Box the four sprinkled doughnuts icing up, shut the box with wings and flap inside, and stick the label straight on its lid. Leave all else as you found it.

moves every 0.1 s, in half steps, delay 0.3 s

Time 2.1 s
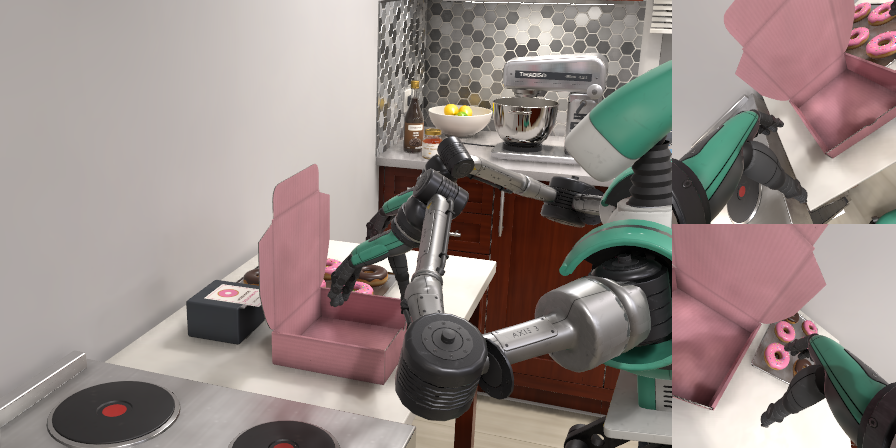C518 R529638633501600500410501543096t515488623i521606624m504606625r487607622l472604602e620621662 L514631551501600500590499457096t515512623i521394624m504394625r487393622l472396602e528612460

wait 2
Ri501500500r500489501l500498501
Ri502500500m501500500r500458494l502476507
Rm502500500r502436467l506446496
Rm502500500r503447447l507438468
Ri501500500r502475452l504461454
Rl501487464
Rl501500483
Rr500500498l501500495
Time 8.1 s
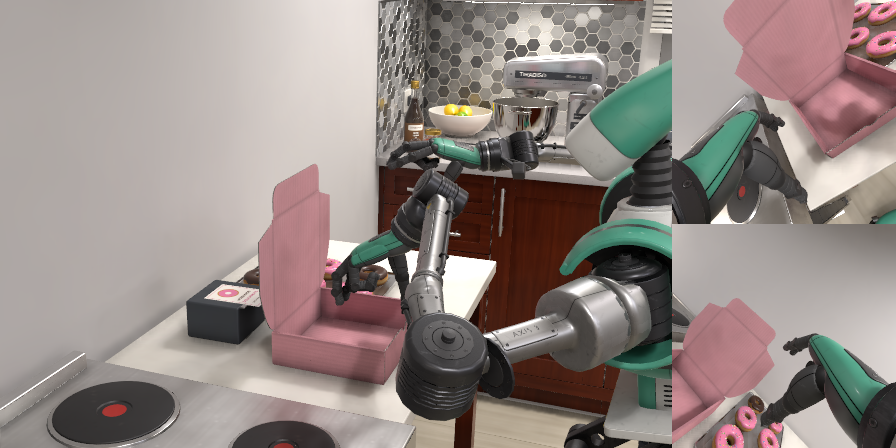C518 R535604633428570503430429491096t515488623i524605624m506606625r490540567l478539560e665603662 L514632552501600500590499457096t515512623i524395624m506394625r490460566l478461560e528612460

B505489511
B511476524
B518463537
B524453546
B527447553
L498500504 B528446555
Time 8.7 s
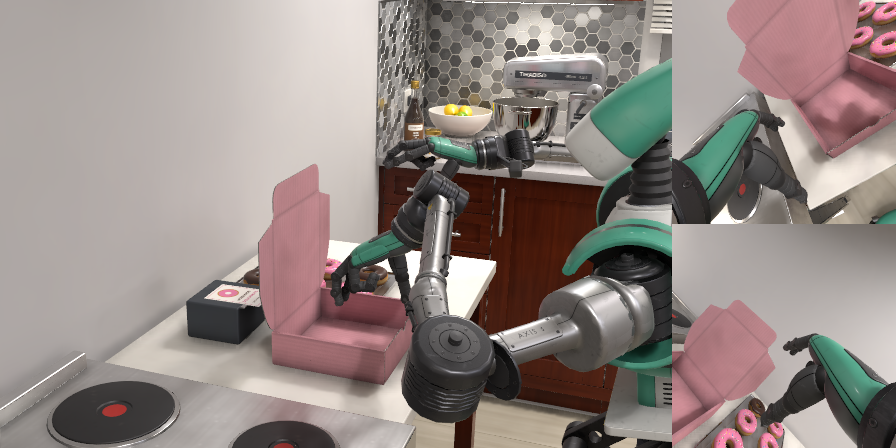C518 R531604634428570501431429487096t515488623i524605624m506606625r490540567l478539560e658603674 L514631552501600501592500461096t515512623i524395624m506394625r490460566l478461560e533612464

B526450552
B522457545
B516467534
B509480519
hold
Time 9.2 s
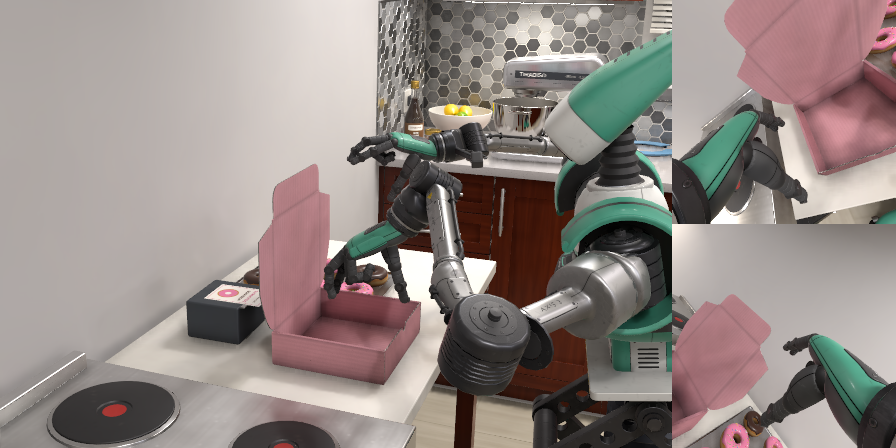C518 R513605647429570487434429476096t515488623i524605624m506606625r490540567l478539560e631603706 L511631562501600500598499479096t515512623i524395624m506394625r490460566l478461560e545612477

hold
hold
hold
hold
R492506508500500496500 L494498499501502503500t500497501i500506501m500503500
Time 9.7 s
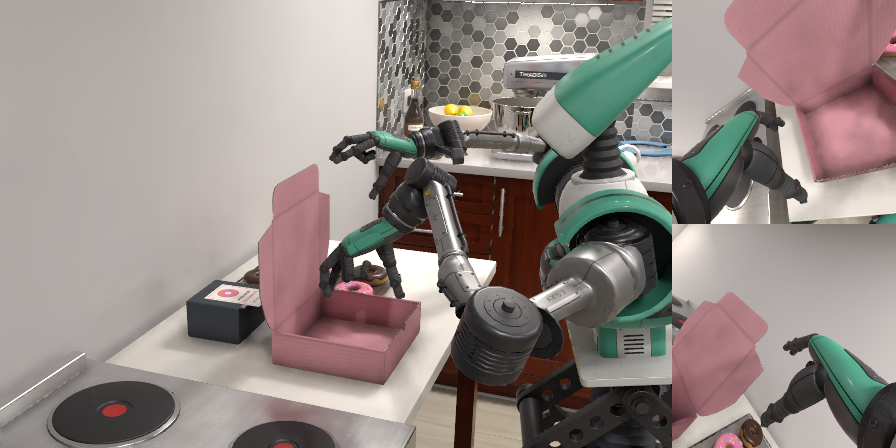C518 R508604647430570484436429472096t515488623i524605624m506606625r490540567l478539560e625603711 L510631563501600501599500483096t515512623i524395624m506394625r490460566l478461560e548612479

R484512506501500492500 L488494488504502506500t500492501i500511501m500508500
R469524511504498485500 L476492475509504510500t500488501i500514501m500512500
R454536517508498477500 L465488465512508514500t500488501i500512500m500512500
R446552520509496469500 L453486458514510517500t500488500i500511500m500512500
R444562519509496465500 L444484452517512522500t500488500i500511500m500512500
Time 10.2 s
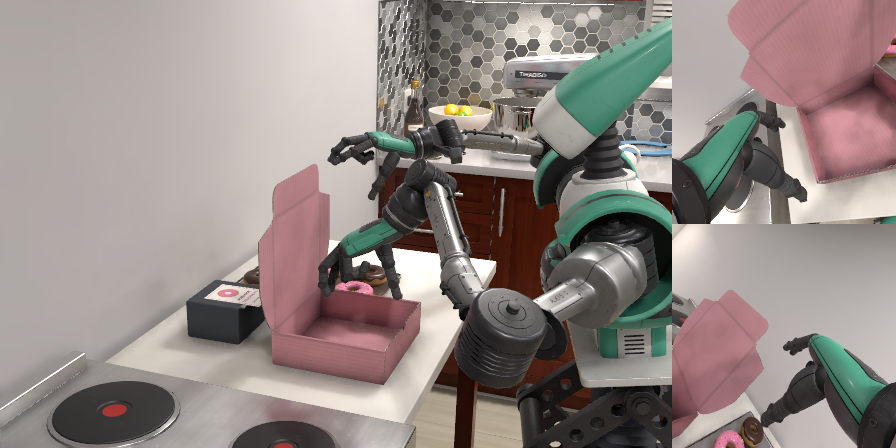C518 R506606649433572484433432472096t515488623i524605624m506606625r490540567l478539560e620610711 L508631562498600502598502482091t515507624i524403626m506399625r490460566l478461560e551612476

R449570517509496465500 L441484449518512525500t500489500i500511500m500512500
R455574513511498465500 L442482447519512526500t500488500i500511500m500512500
R460578511511498465500 L442480447520512524500t500490500i500505500m500512500
R462580512511498465500 L442482447520514524500t500491500i500505500m500505500
R464582513511498465500 L440482448520514524500t500497500i500503500m500505500
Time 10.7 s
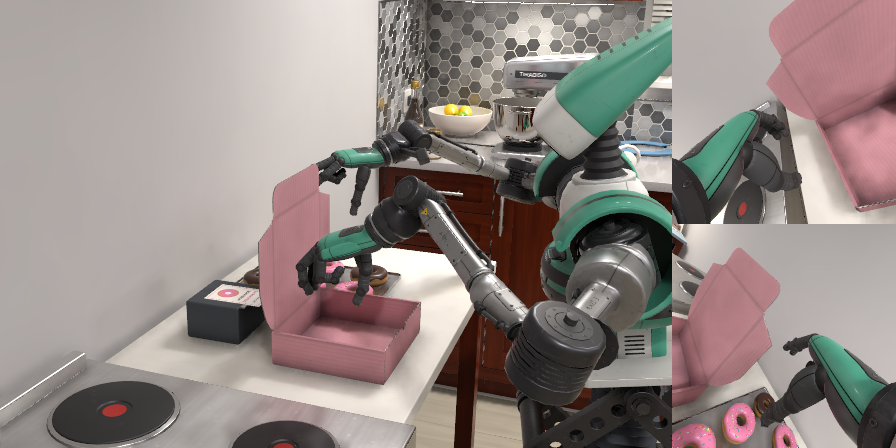C518 R493622654457589488417455465096t515488623i524605624m506606625r490540567l478539560e600624706 L494627552482597516594522474055t515489625i524421626m506418625r490460566l478461560e568610464

R464584513511496465500 L441484449520512524500t500497500
R467576510509496469500 L448486454517510522500t500495499i500504499m500505499
R471566507507498473500 L458488460514508519500t500498500i500501500m500501500
R480548507506500481500 L470492474510506513500
R487530505506500487500 L481494483508504508500
